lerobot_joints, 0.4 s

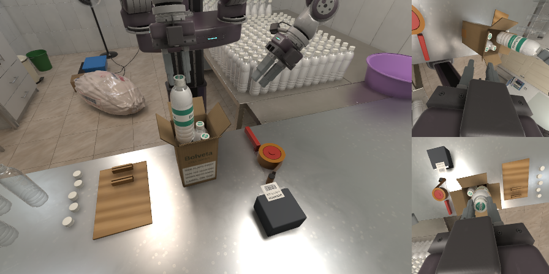R joints -9 12 24 96 -5 32 13, 497 -126 442, 27 0 -96, 0 -100 0, 30. L joints 10 33 16 96 50 55 -48, 469 122 384, 0 -63 -77, -1 -77 63, 30. Torso joints 976. Base. Camera 952 -189 690, -68 19 -71, 28 96 -1
{"right_j1.pos": -9.5, "right_j2.pos": 11.9, "right_j3.pos": 24.1, "right_j4.pos": 95.9, "right_j5.pos": -4.9, "right_j6.pos": 32.4, "right_j7.pos": 13.3, "right_grip.pos": 31, "left_j1.pos": 10.4, "left_j2.pos": 33.3, "left_j3.pos": 15.5, "left_j4.pos": 96.4, "left_j5.pos": 49.6, "left_j6.pos": 55.1, "left_j7.pos": -47.7, "left_grip.pos": 32, "t1.pos": 976.5, "forward.pos": 0.0, "left.pos": 0.0, "turn_left.pos": 0.0}

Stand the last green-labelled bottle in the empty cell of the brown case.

{"right_j1.pos": -9.2, "right_j2.pos": 19.4, "right_j3.pos": 25.9, "right_j4.pos": 97.7, "right_j5.pos": -7.0, "right_j6.pos": 21.5, "right_j7.pos": 15.4, "right_grip.pos": 0, "left_j1.pos": 10.5, "left_j2.pos": 32.1, "left_j3.pos": 18.1, "left_j4.pos": 94.9, "left_j5.pos": 49.6, "left_j6.pos": 55.1, "left_j7.pos": -47.7, "left_grip.pos": 32, "t1.pos": 978.2, "forward.pos": 0.0, "left.pos": 0.0, "turn_left.pos": 0.0}
